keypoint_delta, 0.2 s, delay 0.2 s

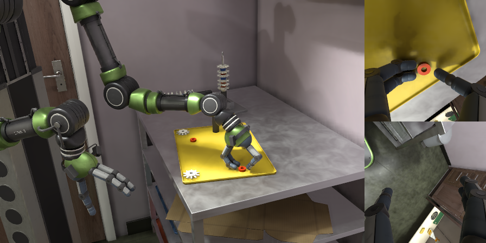R -227 531 771, 54 82 -18, 78 -57 -26, 126, tips 0 -75 146, 12 74 147, -12 74 147. L 154 625 1035, 12 99 -8, 80 -14 -59, 30, tips 0 24 130, 12 -23 131, -12 -23 131. Base. Camera 1435, -3 39 92, 100 7 0

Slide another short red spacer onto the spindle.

R500500500i500500500m500500500 L500506500497500503505499498t500498500i500502500m500502500 B500500500
